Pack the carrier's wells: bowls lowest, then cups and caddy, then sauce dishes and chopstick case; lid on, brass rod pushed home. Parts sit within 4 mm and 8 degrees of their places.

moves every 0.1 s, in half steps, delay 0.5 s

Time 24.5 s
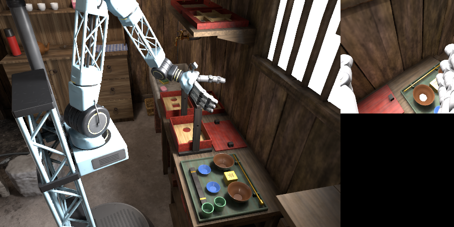C533 R553632496590530470462522410152t500408676i530590678m500590678r470590678e440515477

hold
R500498500t500503500i500497500m500497500r500497500
R500494500t500507500i500493500m500493500r500493500
R500492500t500510500i500490500m500490500r500490500
Rt500511500i500489500m500489500r500489500
Rt500509499i500490499m500490499r500490499
Rt500508499i500490499m500490499r500490499
Rt500506500i500489500m500489500r500489500
Rt500506500i500489500m500489500r500489500
Rt500507500i500489500m500489500r500489500 B500500497
Rt500508500i500489500m500489500r500489500 B500500489
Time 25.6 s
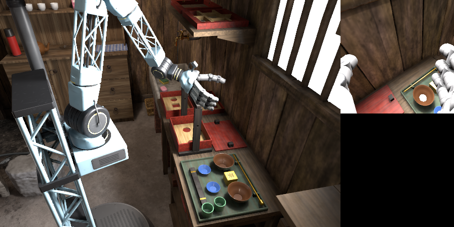C533 R553631496590530470463522410136t500419677i530578679m500578679r470578679e439515476

Rt500509499i500488500m500488500r500488500 B500500477
R501500498t500509499i500488500m500488500r500488500 B500500465
R501500496t500510500i500488500m500488500r500488500 B500500455
Rt500510500i500488500m500488500r500488500 B500500446
Rt500510500i500488500m500488500r500488500 B500500438
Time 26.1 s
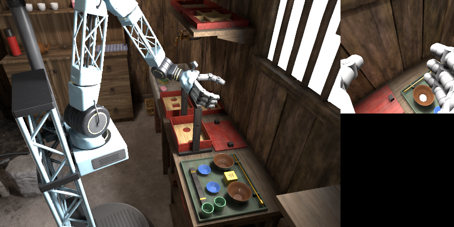C533 R554631495590530469462522410110t500429676i530562678m500562678r470562678e439515476

R501500498t500510500i500488500m500488500r500488500 B500500431
Rt500510500i500490500m500490500r500490500 B500500426
Rt500511500i500495500m500495500r500495500 B500500422
Rt500512500i500497500m500497500r500497500 B500500420
Rt500512500 B500500419
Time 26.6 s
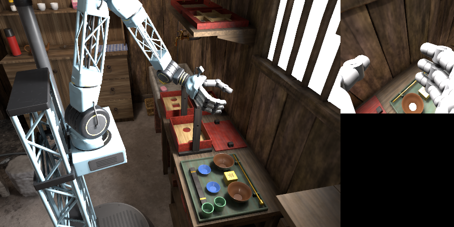C533 R559631472585530457450522417080t500441676i530544678m500544678r470544678e444515469

Rt500507500 B500500420
Rt500505499i500496499m500496499r500496499 B500500422
Rt500501500i500499500m500499500r500499500 B500500426
Rt500504500 B500500432
Rt500505499i500498500m500498500r500498500 B500500440
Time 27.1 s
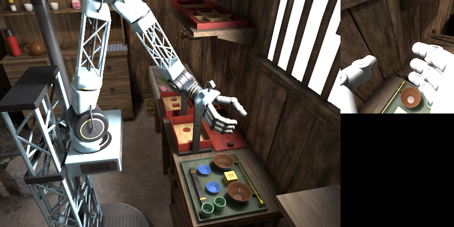C533 R562631430571530436429522433055t500456676i530534678m500534678r470534678e450515457

Rt500501500i500501500m500501500r500501500 B500500448
R501500502t500502500 B500500458
B500500468
B500500479
R501500502
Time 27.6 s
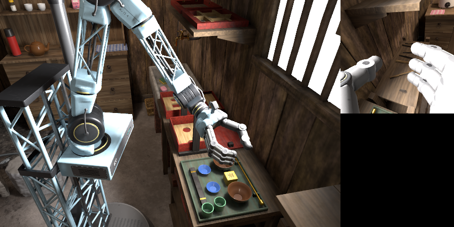C533 R553631390552530420415522453046t500462676i530532678m500532678r470532678e452515446

R501500504 B492500498
B477500501
B460500501
B451500501
B450500500
